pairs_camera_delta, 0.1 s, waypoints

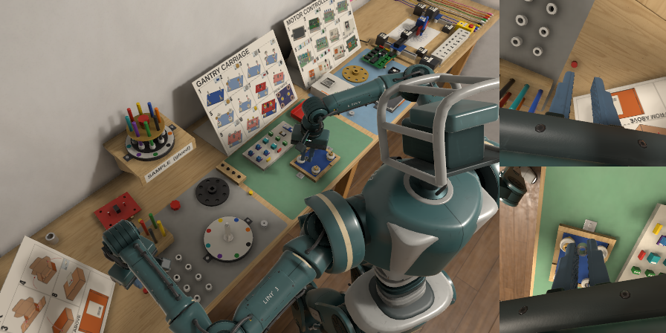R 187 -31 1271, 0 63 78, -97 -20 16, 13. L -270 281 973, -1 63 78, -49 67 -55, 23. Base. Camera 1946, 0 -62 -78

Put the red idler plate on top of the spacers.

R: position x=+0 y=+1 z=+1 rotation rx=-0.1 ry=+0.0 rz=-0.5 grip=-13 | L: position x=+0 y=+0 z=+0 rotation rx=-0.1 ry=+0.0 rz=+0.1 | base forward=+7 left=+12 turn_left=-2.9
